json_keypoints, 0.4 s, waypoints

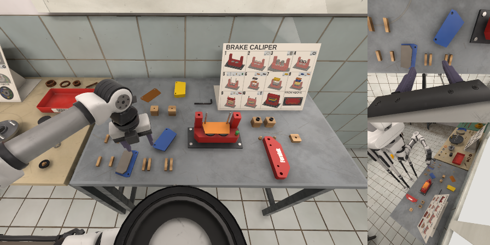R 536 131 121, 0 -6 -100, 22 -97 6, 66. Base. Head -3 52. Camera 245 -4 605, 62 -3 -79, -5 -100 0
{"arm": {"points": [535.9, 138.1, 241.1, 526.3, 172.5, 118.7, 545.4, 88.6, 123.9]}, "base": [0.0, 0.0, 0.000], "head": [-0.051, 0.906]}

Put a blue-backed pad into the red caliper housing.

{"arm": {"points": [528.0, 205.3, 169.7, 536.3, 247.6, 49.7, 519.0, 163.1, 49.8]}, "base": [-0.2, 0.3, 0.000]}
